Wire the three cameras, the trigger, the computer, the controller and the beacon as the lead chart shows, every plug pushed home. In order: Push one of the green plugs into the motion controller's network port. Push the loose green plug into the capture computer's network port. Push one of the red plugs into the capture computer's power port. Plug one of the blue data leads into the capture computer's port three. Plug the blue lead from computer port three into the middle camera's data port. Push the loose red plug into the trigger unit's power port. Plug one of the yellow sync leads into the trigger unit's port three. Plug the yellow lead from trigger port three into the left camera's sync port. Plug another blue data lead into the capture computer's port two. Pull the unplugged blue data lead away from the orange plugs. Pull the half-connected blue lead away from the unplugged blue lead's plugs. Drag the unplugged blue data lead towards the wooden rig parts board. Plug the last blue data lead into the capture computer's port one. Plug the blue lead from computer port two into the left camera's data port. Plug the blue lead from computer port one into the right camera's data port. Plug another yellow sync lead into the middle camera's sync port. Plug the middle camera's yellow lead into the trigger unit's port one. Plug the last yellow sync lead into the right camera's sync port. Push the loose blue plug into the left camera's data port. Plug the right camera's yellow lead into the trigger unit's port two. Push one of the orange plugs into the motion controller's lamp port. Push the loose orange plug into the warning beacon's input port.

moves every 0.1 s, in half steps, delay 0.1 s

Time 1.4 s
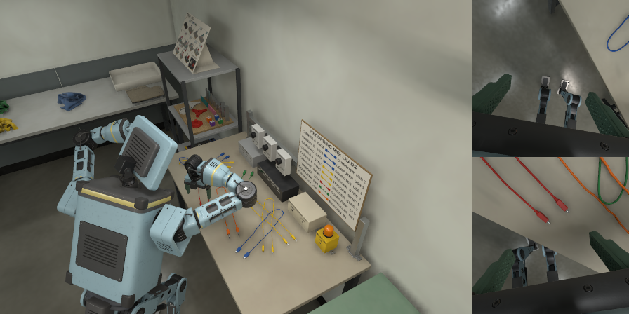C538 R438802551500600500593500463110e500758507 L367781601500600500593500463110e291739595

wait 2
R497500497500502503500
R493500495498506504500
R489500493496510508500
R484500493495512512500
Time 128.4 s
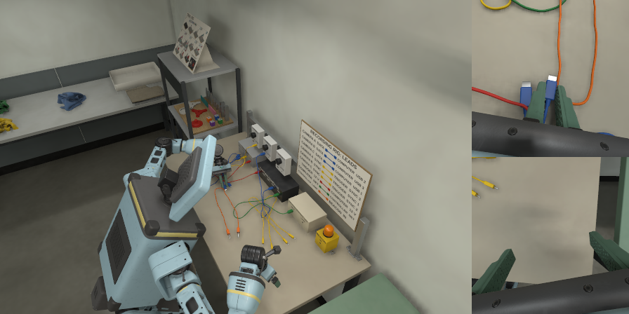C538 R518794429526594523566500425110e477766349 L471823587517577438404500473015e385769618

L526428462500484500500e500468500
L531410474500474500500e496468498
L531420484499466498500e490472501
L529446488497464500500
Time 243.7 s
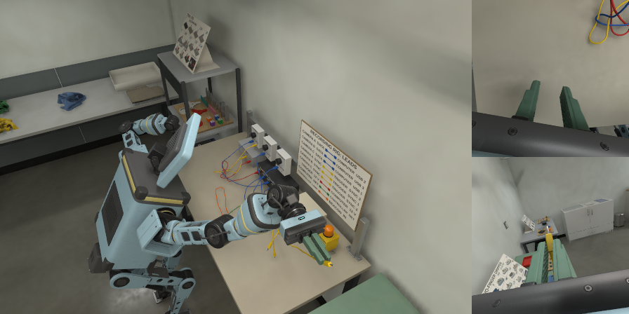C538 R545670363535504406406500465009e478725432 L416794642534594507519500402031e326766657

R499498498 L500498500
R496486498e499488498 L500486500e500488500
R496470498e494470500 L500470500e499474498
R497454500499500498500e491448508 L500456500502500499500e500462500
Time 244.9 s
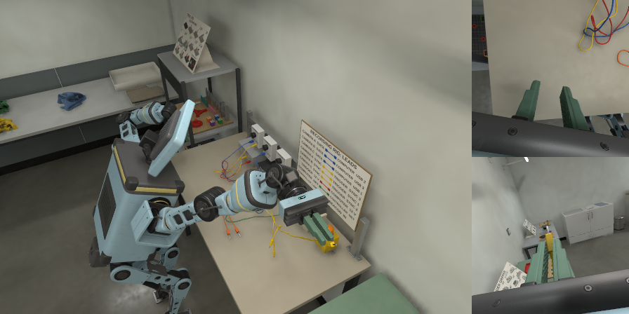C538 R544648362535503407406501465009e471694439 L416772642534594507519501402031e327745657

R507488502e503480500 L500490500498500501500e496474498
R506500500
R501504502
R497498500500500500500
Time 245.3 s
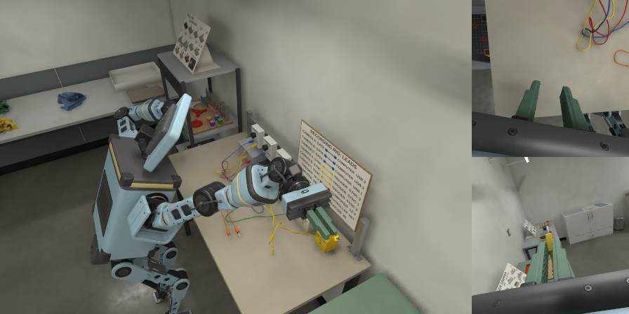C538 R546646363535503406406501465009e471692439 L416770642534594506519500402031e326742656

hold
hold
hold
hold
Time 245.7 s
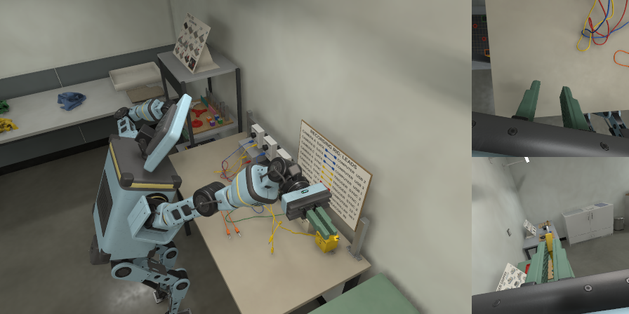C538 R545646363535504406406500465009e471692439 L416769642534594507519500402031e326742656

R496492498 L500494500
R495482497e496484498 L500482500e500484500
R496476498e498480494 L500476500e499478498
R501486502e502488496 L500486500e499482498
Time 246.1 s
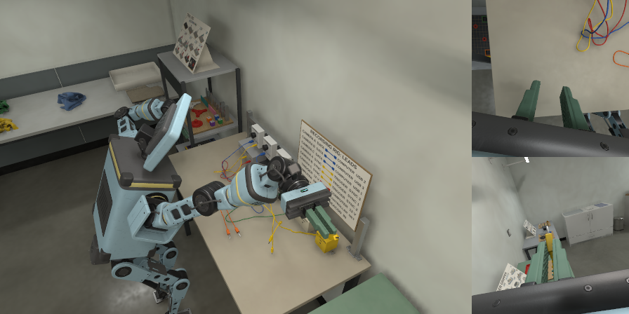C538 R545644363535504406406501465009e471691439 L416768642534594507519500402031e327740656

R504500502
hold
R500500500 L500500500
hold
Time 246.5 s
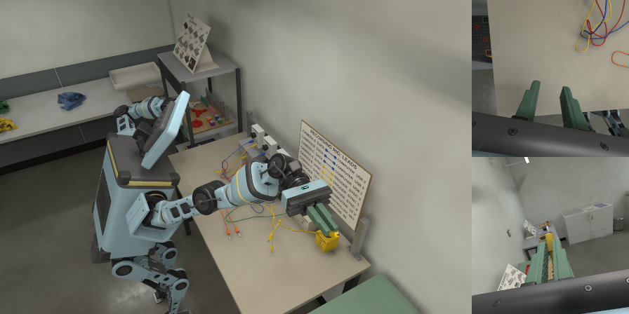C538 R545643363535504406406500465009e471690438 L416766642534594507519500402031e326738656

L499500498
hold
hold
hold
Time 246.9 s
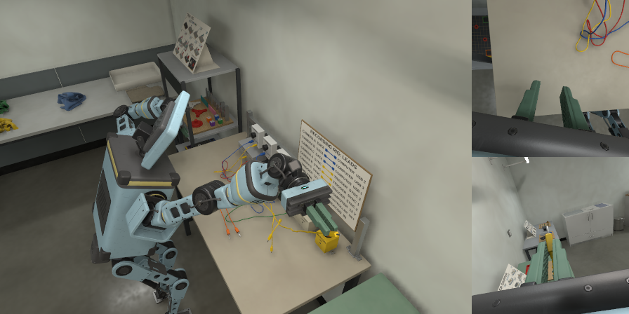C538 R545643363535504406406500465009e471690438 L416766642534594507519500402031e326738656

hold
hold
hold
hold
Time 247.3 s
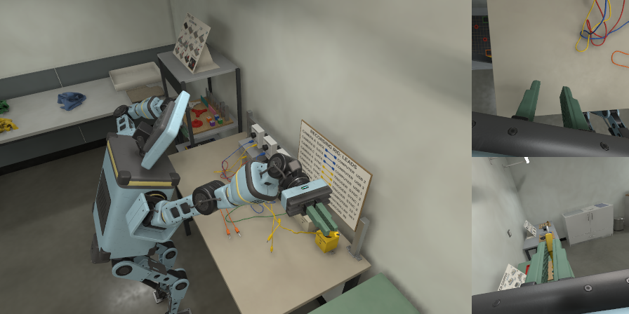C538 R545643363535504406406500465009e471689438 L416766642534594507519500402031e326738656

hold
hold
hold
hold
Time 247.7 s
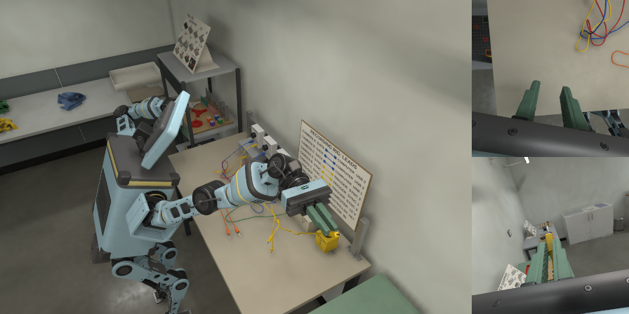C538 R545643363535504406406501465009e471689438 L416766642534594507519500402031e326738656

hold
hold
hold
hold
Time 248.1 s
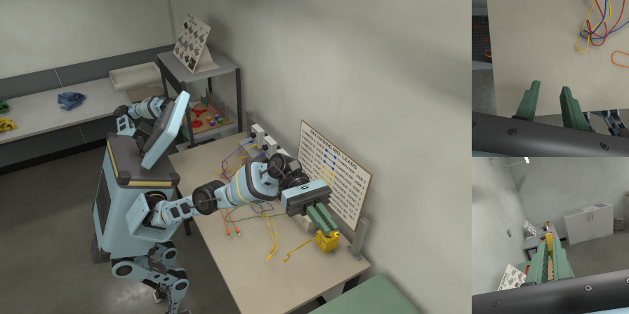C538 R545643363535503406406500465009e471689438 L416766642534594507519500402031e326738656

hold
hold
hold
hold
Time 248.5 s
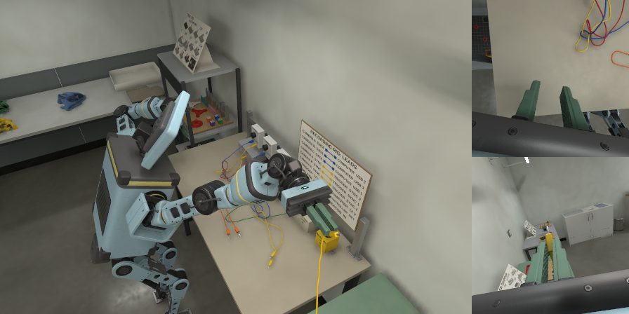C538 R545643363535503406406500465009e471689438 L416766642534594507519500402031e326738656

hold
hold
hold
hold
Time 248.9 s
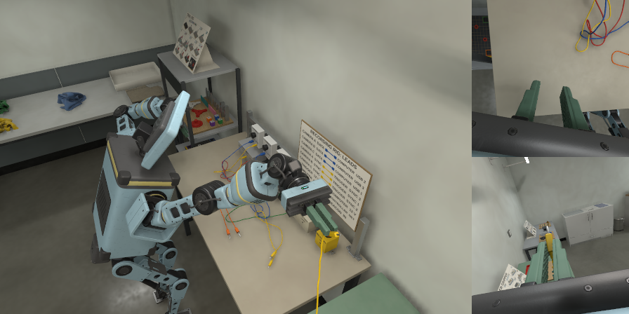C538 R545643363535503406406500465009e471690438 L416766642534594507519500402031e326738656

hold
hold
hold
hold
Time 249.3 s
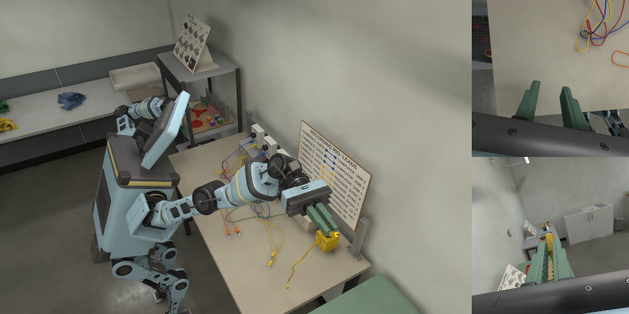C538 R545643363535504406406500465009e471689438 L416766642534594507519500402031e326738656

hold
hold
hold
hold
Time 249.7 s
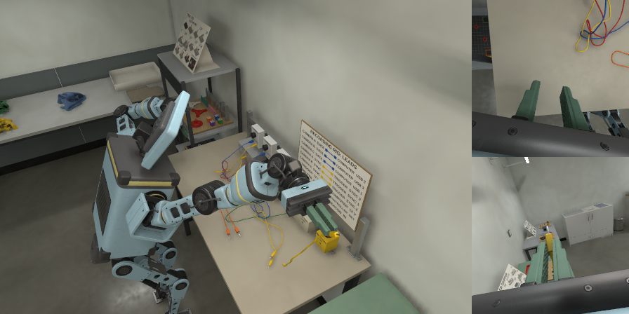C538 R545643363535504406406500465009e471689438 L416766642534594507519500402031e326738656

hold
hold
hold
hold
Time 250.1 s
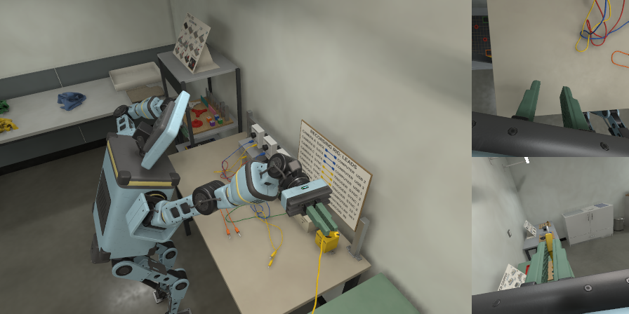C538 R545643363535503406406500465009e471689438 L416766642534594507519500402031e326738656

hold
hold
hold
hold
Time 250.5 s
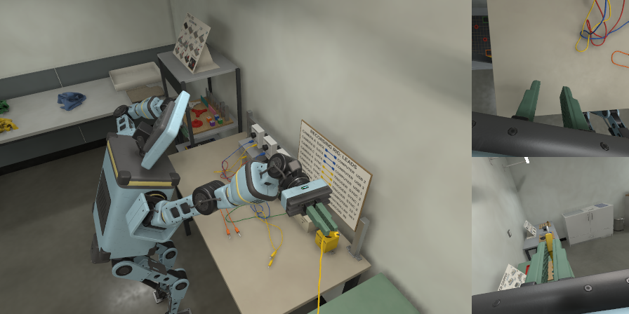C538 R545643363535503406406500465009e471689438 L416766642534594507519500402031e326738656

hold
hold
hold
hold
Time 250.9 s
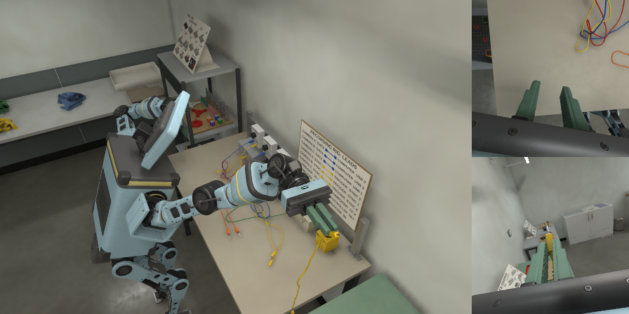C538 R545643363535503406406500465009e471689438 L416766642534594507519500402031e326738656

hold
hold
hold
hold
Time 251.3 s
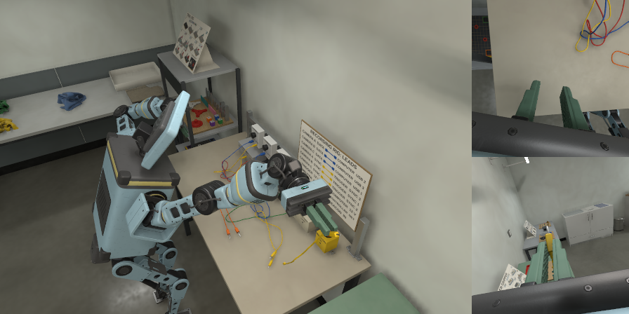C538 R545643363535503406406501465009e471689438 L416766642534594507519500402031e326738656

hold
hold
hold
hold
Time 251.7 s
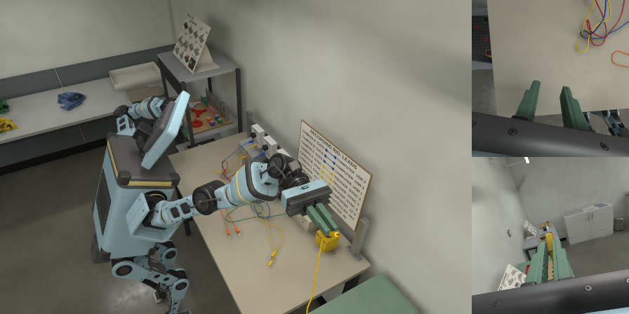C538 R545643363535503406406501465009e471689438 L416766642534594507519500402031e326738656

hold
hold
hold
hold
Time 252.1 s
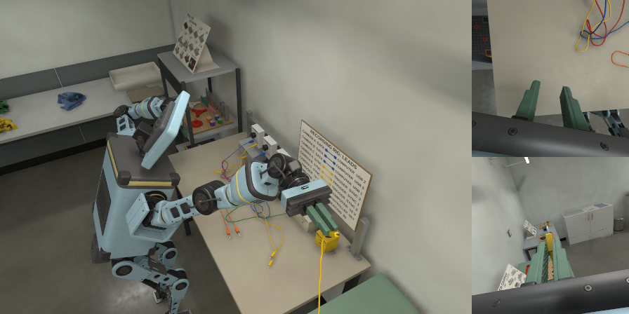C538 R545643363535503406406500465009e471689438 L416766642534594507519500402031e326738656

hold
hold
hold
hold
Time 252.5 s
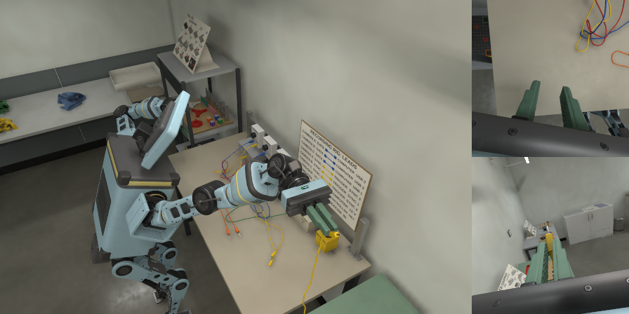C538 R545643363535503406406500465009e471689438 L416766642534594507519500402031e326738656

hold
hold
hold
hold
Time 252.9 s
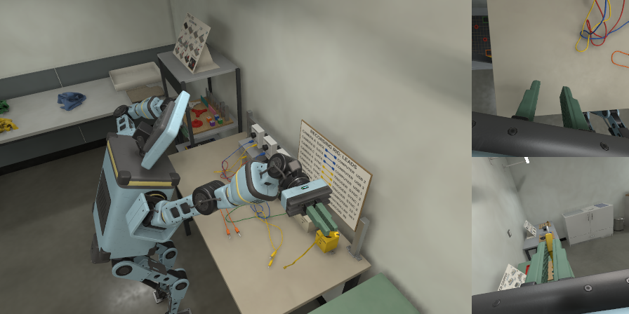C538 R545643363535504406406501465009e471689438 L416766642534594507519500402031e326738656

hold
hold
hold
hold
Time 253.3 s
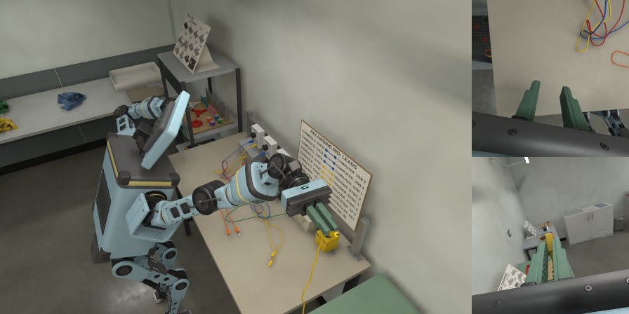C538 R545643363535503406406501465009e471689438 L416766642534594507519500402031e326738656

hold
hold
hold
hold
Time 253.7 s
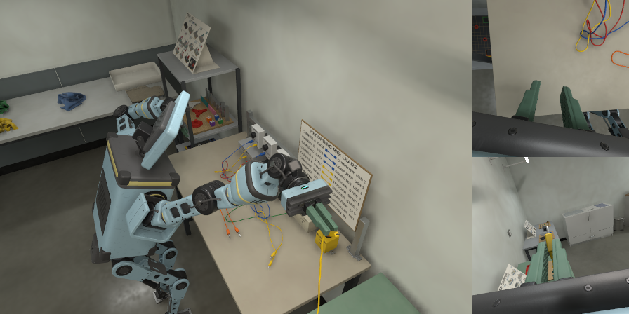C538 R545643363535503406406500465009e471689438 L416766642534594507519500402031e326738656

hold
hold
R500498503
R502496514500496500500
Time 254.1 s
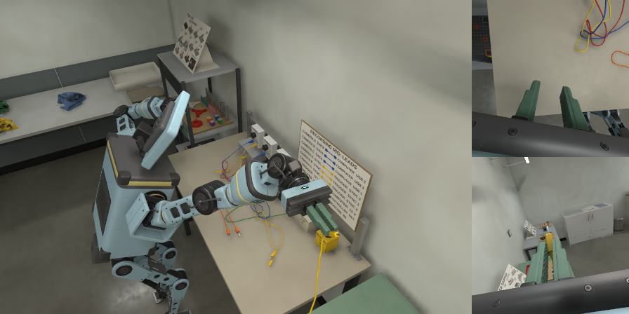C538 R545643363535503406406500465009e471689438 L416766642534594507519500402031e326738656

R499496527500494500500e529556470
R497498531500492500500
R497492549500490500500
R495486575497484500500
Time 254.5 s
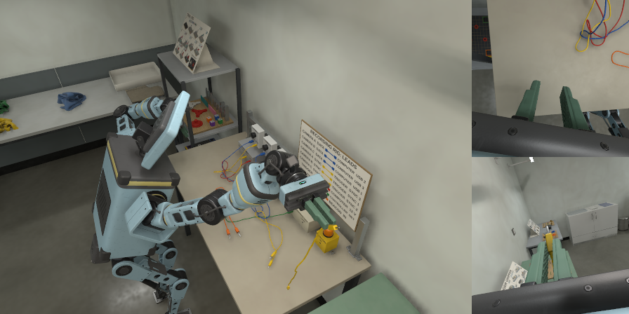C538 R545642369540503408408501460009e476700433 L416766642534594507519500402031e326738656

R495484590497480500500
R494486592499480498500
R495486590500480500500
R497486592500480500500
